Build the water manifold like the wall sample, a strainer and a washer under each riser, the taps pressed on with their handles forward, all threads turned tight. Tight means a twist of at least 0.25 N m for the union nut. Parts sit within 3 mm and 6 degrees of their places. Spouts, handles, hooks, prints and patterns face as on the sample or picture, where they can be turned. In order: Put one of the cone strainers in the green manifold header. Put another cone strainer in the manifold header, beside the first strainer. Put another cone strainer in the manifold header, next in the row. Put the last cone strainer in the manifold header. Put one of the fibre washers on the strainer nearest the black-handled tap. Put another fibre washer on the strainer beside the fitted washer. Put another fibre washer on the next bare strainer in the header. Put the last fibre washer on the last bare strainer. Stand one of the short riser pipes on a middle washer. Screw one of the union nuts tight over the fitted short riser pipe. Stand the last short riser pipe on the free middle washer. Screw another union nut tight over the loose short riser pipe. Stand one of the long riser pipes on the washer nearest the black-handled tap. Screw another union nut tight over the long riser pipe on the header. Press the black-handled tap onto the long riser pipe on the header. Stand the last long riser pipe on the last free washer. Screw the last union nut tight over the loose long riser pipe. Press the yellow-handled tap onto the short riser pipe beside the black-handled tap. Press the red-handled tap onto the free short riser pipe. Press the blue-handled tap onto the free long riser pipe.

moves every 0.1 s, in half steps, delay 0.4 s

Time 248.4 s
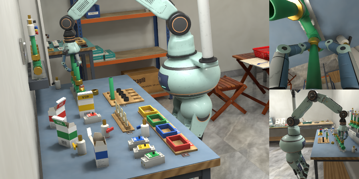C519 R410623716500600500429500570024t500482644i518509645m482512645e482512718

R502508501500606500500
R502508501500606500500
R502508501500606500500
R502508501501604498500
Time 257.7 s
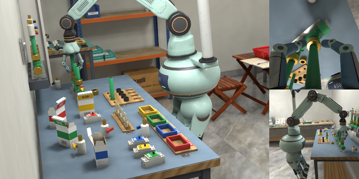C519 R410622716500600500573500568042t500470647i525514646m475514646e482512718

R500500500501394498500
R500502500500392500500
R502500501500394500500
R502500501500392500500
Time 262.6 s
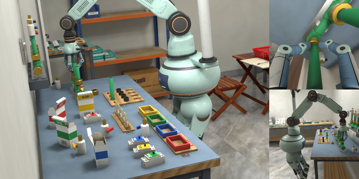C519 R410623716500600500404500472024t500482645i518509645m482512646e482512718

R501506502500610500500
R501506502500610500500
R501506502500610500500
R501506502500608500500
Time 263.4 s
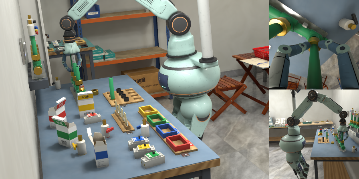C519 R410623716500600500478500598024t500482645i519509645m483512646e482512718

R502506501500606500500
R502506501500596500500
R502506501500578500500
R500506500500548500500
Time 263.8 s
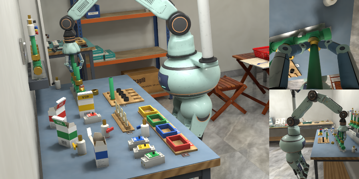C519 R410623716500600500556500583024t500482645i518509645m482512646e482512718

hold
hold
hold
R500500500500498500500t500506497i490496495m510493495
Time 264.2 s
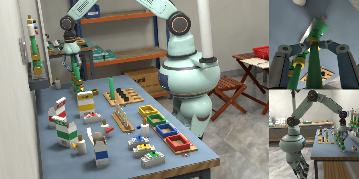C519 R410623716500600500596500528024t500481645i518509645m482512646e482512718

R500496500500492500500t500499499i497500498m503497498
R500496500500466500500t500492501i505504501m495502500
R500498500500438500500t500489502i508506502m493504501
R500500500500416500500i508505502m492504502
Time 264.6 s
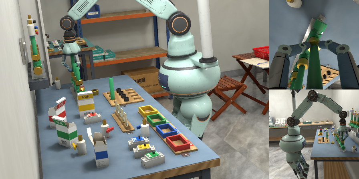C519 R410623716500600500598500521024t500481645i518509645m482512646e482512718

R500500500500400500500
R500500500500394500500t500499500m498501500
R500500500502392501500
R500500500502394501500
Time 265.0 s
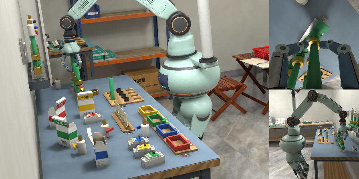C519 R410622716500600500589500545034t500475646i521512646m479512646e482512718

R500500500501392498500
R500502500501392498500
R500502500500392500500
R502500501500394500500
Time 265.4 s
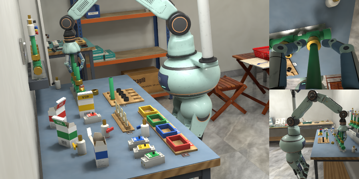C519 R410622716500600500531500595043t500471647i525515647m474515647e482512718

R502500501500394500500
R500500500500394500500
R500500500501394498500
R500500500501394498500
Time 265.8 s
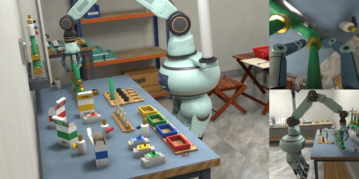C519 R410623716500600500451500587043t500471647i525515647m474515647e482512718

R500500500500394500500
R500500500500394500500
R500500500500394500500
R500500500500392500500
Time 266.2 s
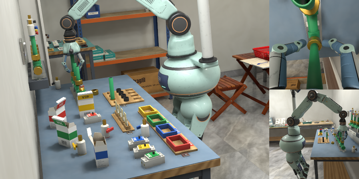C519 R410623716500600500403500525043t500471647i525515647m474515647e482512718

R500500500502392501500
R500500500502390501500
R500500500501392498500
R500500500501394498500
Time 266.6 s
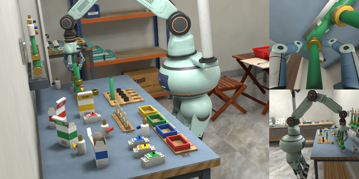C519 R410623716500600500415500447043t500471647i525515647m474515647e482512718

R500502500500392500500
R500500500500394500500
R500500500500392500500
R500500500500394500500
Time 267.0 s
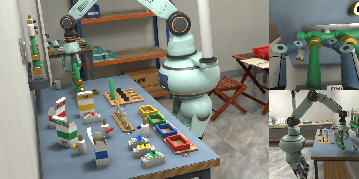C519 R410622716500600500481500402043t500471647i525515647m474515647e482512718

R500500500500394500500
R500500500502406501500
R500500500502424501500
R500500500500456500500
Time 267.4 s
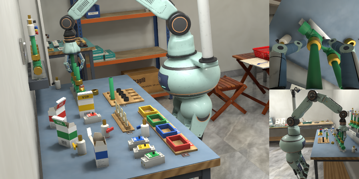C519 R410623716500600500558500419043t500471647i525515647m474515647e482512718

R500500500500486500500
R500500500500498500500
hold
Rt500505500i496497500m504498500
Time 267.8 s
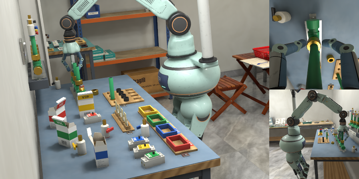C519 R410623716500600500597500476043t500471647i525515647m474515647e482512718

R500504500500502500500
R500508500500504500500t500505500i495497500m504498500
R500506500t500505500i495498500m504498500
R500506500500506500500t500505500i495498500m504498500
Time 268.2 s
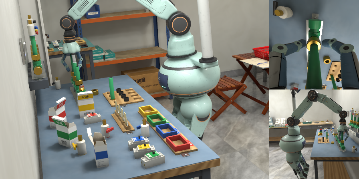C519 R410623716500600500598500483043t500471647i525515647m474515647e482512718

R500504500500532500500t500501500i495497500m504498500
R500504500500562500500t500502499i498499499m501499499
R500506500500586500500t500506498i492496497m507496497
R500506500498602499500t500508497i490496495m508494496
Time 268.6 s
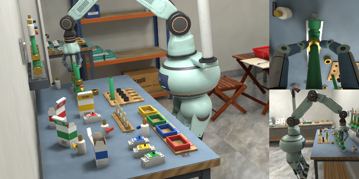C519 R410623716500600500598500481030t500478647i520511647m479512647e482512718

R500506500498610499500t500507497m509493496
R500506500500610500500t500507497i489495495m510493495
R498506499500606500500t500508497i488494495m511492495
R498506501500608500500i487494494m512492494
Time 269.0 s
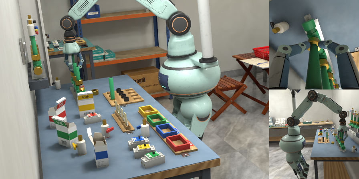C519 R410623716500600500576500435024t500481646i518509646m482512646e482512718

R499506502500610500500t500510496i486493493m513491494
R499506502500610500500
R499506502500610500500
R499506502500610500500
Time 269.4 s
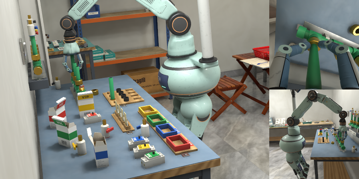C519 R410623716500600500505500400024t500482646i518509646m482512646e482512718

R499506502500608500500
R499506502500610500500
R499506502500610500500
R501506502500608500500
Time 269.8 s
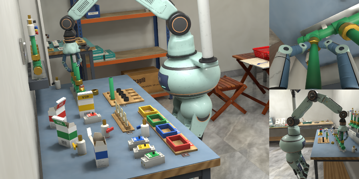C519 R410623716500600500431500428024t500482646i518509646m482513646e482512718

R501506502500608500500
R501506502500610500500
R501506502500610500500
R501506502500610500500
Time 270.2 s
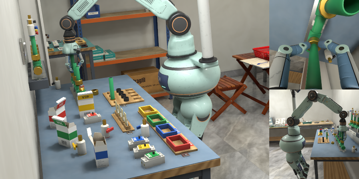C519 R410623716500600500400500501024t500482646i518508646m482513646e482512718

R501506502500610500500
R499506502500604500500
R500500500500464500500
hold
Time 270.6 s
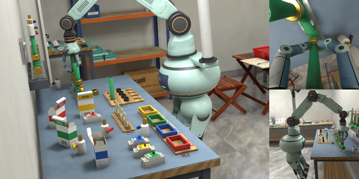C519 R410623716500600500432500574024t500482646i520506646m484513646e482512718

hold
hold
hold
R501500502t500508496i487495494m511492494
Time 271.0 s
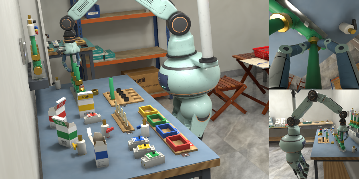C519 R410623716500600500448500585024t500482646i519507646m483512646e482512718

R503498503t500500498i495499497m503497497
Rt500490500i506505499m493502499
R503498503500496500500t500486501i510508500m489505500
R501498502500472500500i510508501
R500498500500444500500i506504501
R498500499500422500500
R500500500501408498500
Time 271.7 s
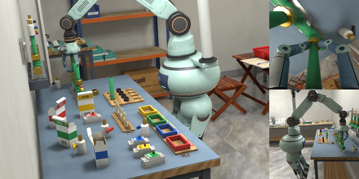C519 R410623716500600500443500582026t500480645i519509646m482511645e482512718

R500500500501402498500
R500500500500402500500
R500502500500402500500
R500500500500404500500
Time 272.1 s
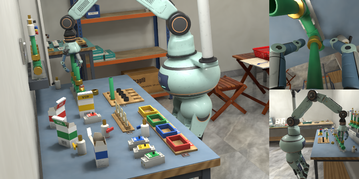C519 R410622716500600500417500555048t500468647i528516647m472516646e482511718

R500500500500402500500
R500500500502402501500
R500500500502404501500
R501500498500406500500
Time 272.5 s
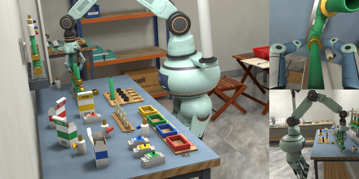C519 R410623716500600500401500484049t500468647i528516647m472516646e482512718

R500500500501414498500
R499500502500430500500
R501498502491460501500
R503496505480486502500
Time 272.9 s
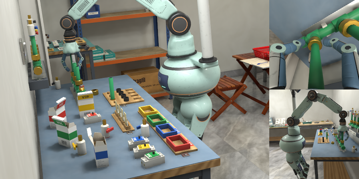C519 R410622716500600500438500421049t500468647i528516647m472516646e482512718

R502498507472498504500
R501500509467500505500
R501504509465502506500
R502508507463502505500
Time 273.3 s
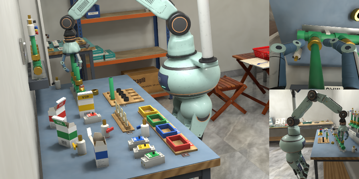C519 R410622716500600497485497401049t500468647i528516647m472516646e482511719

R500510506465500504500
R500512506469500505500
R500514506476500503500
R501514504483500501500
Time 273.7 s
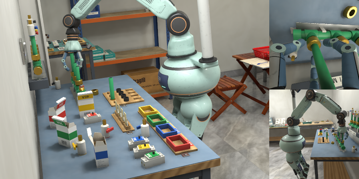C519 R411622717496596474486473405049t500468647i528516647m472516646e483511726

R499510502491500501500
hold
hold
R499502496502500501500
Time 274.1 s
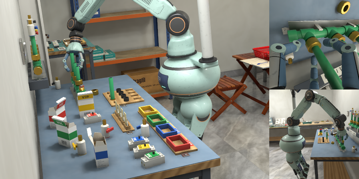C519 R410624718493588452487452413049t500468647i528516647m472516646e480515734

R498506493
R498508493
R499508498
hold
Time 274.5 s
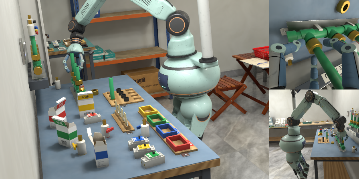C519 R410626718493586449487448415049t500468647i528516647m472516646e480516735

hold
hold
Rt500505500i496498500m503498500
hold
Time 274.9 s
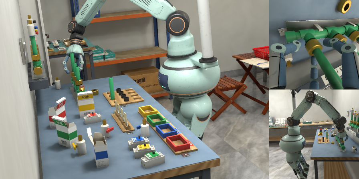C519 R410627717492586450487449415049t500468647i528516647m472516646e479517734

R500502500500502500500t500505500i496498500m503498500
R500502500500504500500i496498500m503498501
R502500501500506500500t500499500i496497500m503498501
R502500499500508500500t500499500i500500499m504498500
R502500499500516500500t500507498i492496497m508496497
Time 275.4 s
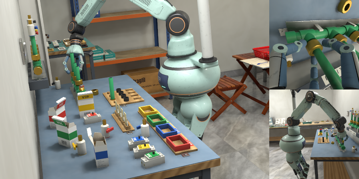C519 R410627717492586450487449415042t500472647i525514647m474515646e479517734

R502500499500524500500t500517493i480489490m520489490
R504500499500528500500t500521491i474486487m525486486
R502498499500530500500t500521490i472486484m528483483
R502498499500530500500t500522489i468486481m532480479
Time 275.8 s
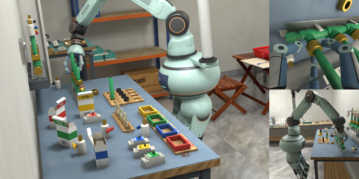C519 R410627717489586450482449416040t500472647i524513647m476514647e480516734

R502498499500530500500t500525487i465486477m534478475
R502498499500530500500t500527485i462485474m537476471
R502498499499530502500t500527486
R503498497499530502500t500526486i461487474
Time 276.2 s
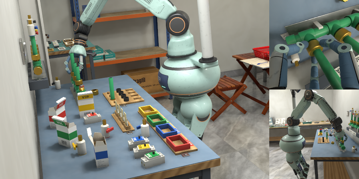C519 R410627717479586454465449421034t500477645i523509646m478514647e483512733

R503498497499530502500m536475471
R503498497498522501500
R502498499498516501500t500524488i460490475m535474472
R501498498499512502500
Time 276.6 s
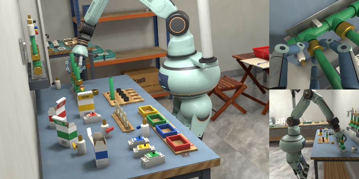C519 R411627717470587460448450431033t500478644i523508645m478515647e485509731

R501498498499512502500i459492474m535473471
R501498498498512501500
R501498498498512501500
R501498498499512502500i459492474m535472470
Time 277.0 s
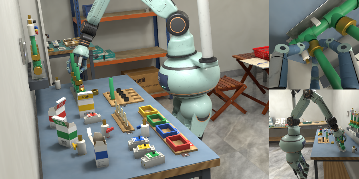C519 R411628717464587465439450439032t500479644i523508645m478516647e487506729

R500500500500500500500
Rt500522489i458493474m535471470
hold
hold
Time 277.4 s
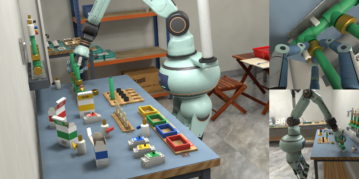C519 R411628717462587467434450443032t500480644i522508645m478517647e488506728

Rt500521490i459493474
Rt500519491i461491475m535476474
Rt500509497i481494492m517487492
Rt500499500i500500501m499500500
Rt500498500i502501500m498501500
Rt500496500i503503500m496501500
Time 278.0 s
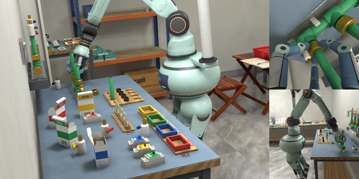C519 R411628717463587467435451442032t500480644i521510645m476516647e488506728

Rt500493501i504505500m497500499
Rt500491502i504506501
Rm499499499
Ri501502500
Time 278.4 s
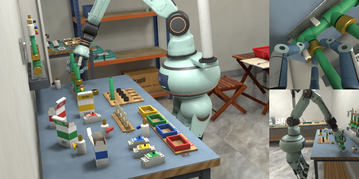C519 R411628717463587467435450442038t500478644i524510646m474518648e488506728

Ri500501500
hold
R500490500
R500474500
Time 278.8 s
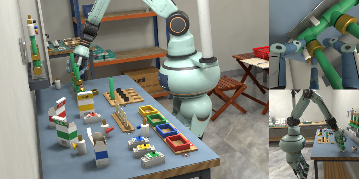C519 R411628717462587467435450443049t500468646i528516646m472517647e488506728

R499452498506500494500
R497430495516498482500
R495420494522498475500
R496426499525500472500
R496430501525500472500
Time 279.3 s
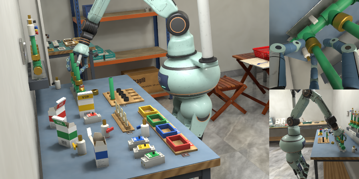C519 R411624717463587467435451443049t500468646i528516646m472517647e490504728

R496428501525496472500
R494434500524490476500
R492442500521482479500
R487458502515474486500
